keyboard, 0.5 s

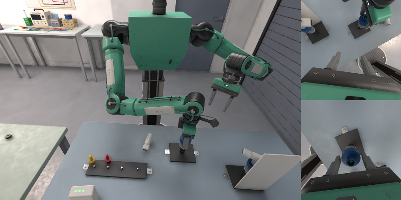R 175 559 427, 0 100 0, -23 0 -97, 61. L 323 444 527, -23 94 -26, -75 0 66, 60. Camera 676, 1 62 79, 100 -2 0

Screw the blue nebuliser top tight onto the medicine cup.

R> r2 s1 q11 z5
